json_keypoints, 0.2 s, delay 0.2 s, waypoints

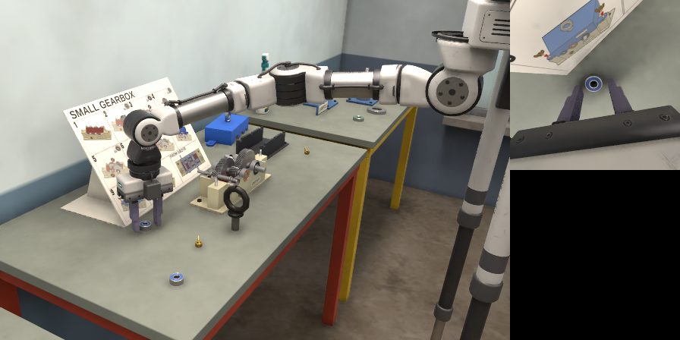R 844 238 19, 0 0 -100, -59 -81 0, 41. Base. Camera 360 1086 569, 25 -88 -40, -96 -29 5
{"arm": {"points": [844.1, 237.8, 138.9, 862.5, 262.6, 19.0, 826.3, 213.1, 18.9]}, "base": [0.0, 0.0, 0.000]}

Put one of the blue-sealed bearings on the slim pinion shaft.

{"arm": {"points": [843.7, 237.4, 138.7, 861.3, 261.3, 18.8, 826.7, 213.8, 18.7]}, "base": [-0.7, 0.0, 0.000]}
